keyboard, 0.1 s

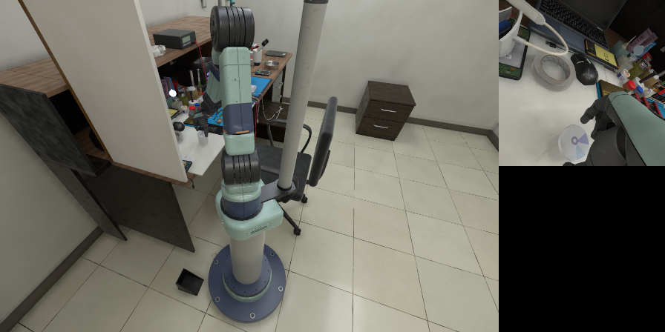R -242 626 932, 0 100 0, -73 0 69, 40, tips 15 9 125, 15 84 126, 6 44 74, -10 40 66, -22 39 60. Camera 698, 0 68 73, 100 0 0

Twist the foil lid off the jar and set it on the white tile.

> d1 f3 w1
